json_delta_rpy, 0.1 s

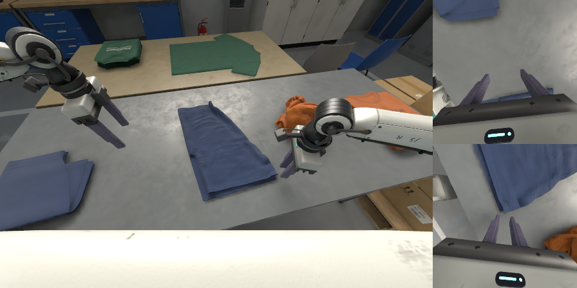R 360 -242 51, 0 0 -100, 98 -20 0, 28. L 453 320 145, 2 -9 -100, 97 23 0, 88. Base. Head 0 55. Camera 142 0 523, 58 0 -82, 0 -100 0

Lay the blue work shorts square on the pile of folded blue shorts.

{"right": {"position": {"x": 7.5, "y": 7.0, "z": 6.8}, "rotation": {"roll": 0.3, "pitch": 0.0, "yaw": 1.3}, "grip": 0.29}, "left": {"position": {"x": 1.6, "y": -13.6, "z": -2.3}}}
